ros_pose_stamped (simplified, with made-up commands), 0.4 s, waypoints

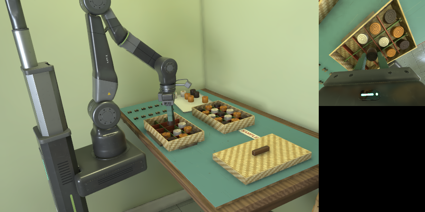R 322 -101 96, 0 0 -100, -64 -77 0, 34. Base. Camera -274 -1042 554, 47 81 -34, 84 -53 -10
pose: {position: {x: 0.3223, y: -0.1009, z: 0.0958}, orientation: {x: 0.940, y: -0.340, z: -0.001, w: 0.001}}
gripper: {position: 0.0340}
base: {forward: 0.0000, left: 0.0000, turn_left: 0.000}

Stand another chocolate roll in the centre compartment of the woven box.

pose: {position: {x: 0.3219, y: -0.1014, z: 0.0649}, orientation: {x: 0.940, y: -0.340, z: -0.001, w: 0.001}}
gripper: {position: 0.0336}
base: {forward: 0.0000, left: -0.0001, turn_left: 0.000}
